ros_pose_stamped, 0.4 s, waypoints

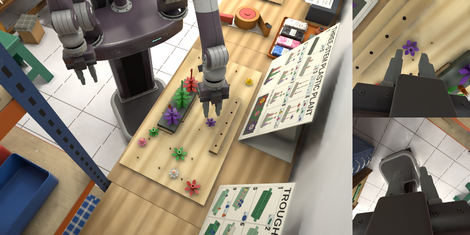R 270 -239 135, 14 -3 -99, -19 -98 0, 32. L 551 106 73, 25 -8 -97, -28 -96 0, 32. Camera 937 -208 873, -46 21 -87, 43 90 -1
right_pose: {position: {x: 0.2702, y: -0.2392, z: 0.1345}, orientation: {x: 0.993, y: -0.094, z: 0.072, w: 0.008}}
right_gripper: {position: 0.0315}
left_pose: {position: {x: 0.5509, y: 0.1062, z: 0.0734}, orientation: {x: 0.981, y: -0.140, z: 0.130, w: 0.020}}
left_gripper: {position: 0.0316}

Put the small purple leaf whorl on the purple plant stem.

right_pose: {position: {x: 0.2704, y: -0.2392, z: 0.1344}, orientation: {x: 0.993, y: -0.094, z: 0.072, w: 0.008}}
left_pose: {position: {x: 0.5600, y: 0.1035, z: 0.0368}, orientation: {x: 0.981, y: -0.139, z: 0.130, w: 0.020}}
